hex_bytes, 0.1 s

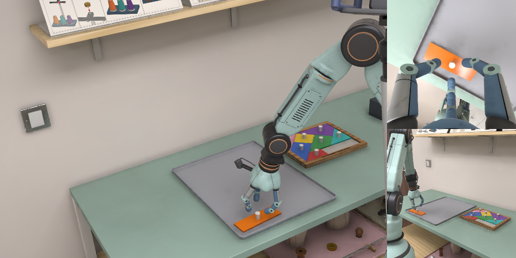R 114 904 1263, -22 97 14, 86 13 50, 47, tips 0 -32 147, 28 16 147, -27 16 147. Base. Camera 965, -4 45 89, 100 9 0

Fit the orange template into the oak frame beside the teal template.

7FA80783A7FC800811BA88008218007E67F380081A7F3800800800800
